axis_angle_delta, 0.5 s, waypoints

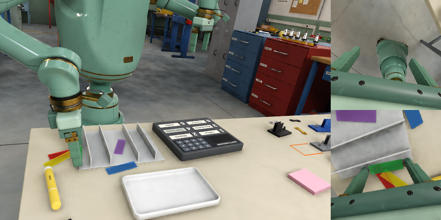R 382 -468 18, 8 15 -98, 75 -66 -4, 82. L 379 172 226, 0 0 -100, 0 -100 0, 110. Camera 815 -852 381, -44 82 -38, 85 52 14

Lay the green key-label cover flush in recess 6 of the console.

right position: 0.1 0.0 -0.1; rotation: -0.09 -0.03 -1.00 0.4; gripper: 6.8
left position: 0.0 0.0 0.1
